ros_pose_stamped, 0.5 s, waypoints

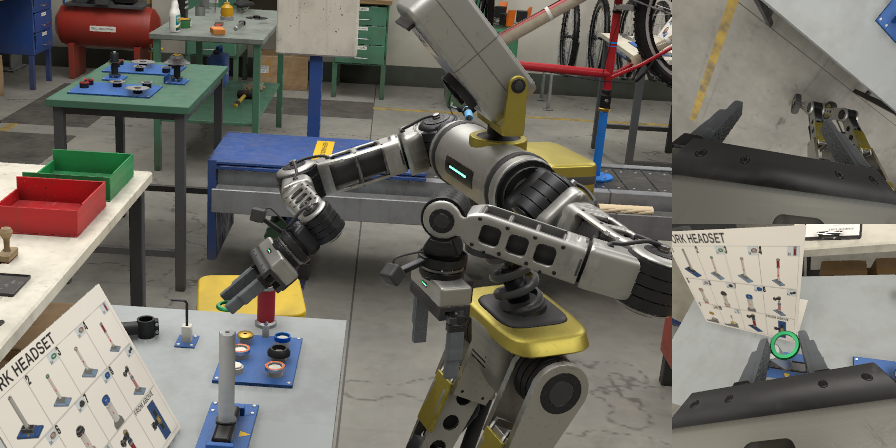R 521 1 972, 76 -2 -65, -3 -100 0, 40. L 300 380 1032, 0 0 -100, 0 -100 0, 110. Base. Camera 856 1611 1662, -29 -90 -31, -96 29 5
right_pose: {position: {x: 0.5215, y: 0.0007, z: 0.9723}, orientation: {x: 0.907, y: -0.014, z: 0.420, w: 0.007}}
right_gripper: {position: 0.0402}
left_pose: {position: {x: 0.3001, y: 0.3802, z: 1.0317}, orientation: {x: -1.000, y: 0.000, z: 0.000, w: 0.000}}
left_gripper: {position: 0.1100}
base: {forward: 0.0000, left: 0.0000, turn_left: 0.000}

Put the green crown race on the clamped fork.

right_pose: {position: {x: 0.5293, y: 0.0274, z: 0.9466}, orientation: {x: 0.906, y: -0.006, z: 0.423, w: 0.002}}
right_gripper: {position: 0.0302}
base: {forward: 0.0000, left: -0.0001, turn_left: -0.001}
